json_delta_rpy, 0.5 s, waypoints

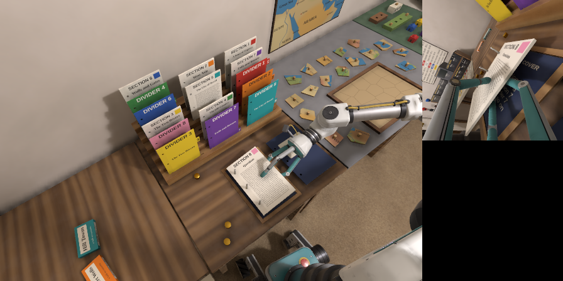R 397 21 806, -15 93 -33, 9 -32 -94, 0, tips 0 -10 197, 3 2 199, -3 2 199. Base. Camera 125 276 1607, 52 -15 -84, -41 -91 -9

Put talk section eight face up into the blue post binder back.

{"arm": {"position": {"x": -0.2, "y": 0.3, "z": -20.4}, "rotation": {"roll": -3.5, "pitch": -0.4, "yaw": 0.1}, "grip": 0.01, "thumb": {"thumb_x": 0.0, "thumb_y": -2.0, "thumb_z": 0.3}, "index": {"index_x": 1.7, "index_y": 1.1, "index_z": 0.3}, "middle": {"middle_x": -1.1, "middle_y": 0.1, "middle_z": 0.0}}}
